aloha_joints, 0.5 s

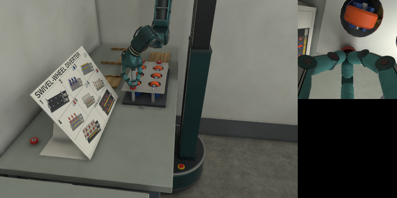R joints -81 15 100 -43 -111 -103, 205 354 110, 0 1 -100, -97 22 0, 4, tips 0 -12 152, 8 5 151, -8 5 151. Torso joints 811. Base. Camera 43 1271 632, 8 -83 -55, -100 -10 1
[-1.417, 0.257, 1.741, -0.753, -1.931, -1.798, 0.02, 0.000, -0.012, 0.152, 0.008, 0.005, 0.151, -0.008, 0.005, 0.151, 0.811, 0.000, 0.000, 0.000]

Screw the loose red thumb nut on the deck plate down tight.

[-1.420, 0.242, 1.789, -0.748, -1.907, -1.889, 0.35, 0.000, -0.030, 0.152, 0.033, 0.018, 0.154, -0.033, 0.019, 0.154, 0.810, 0.000, 0.000, 0.000]
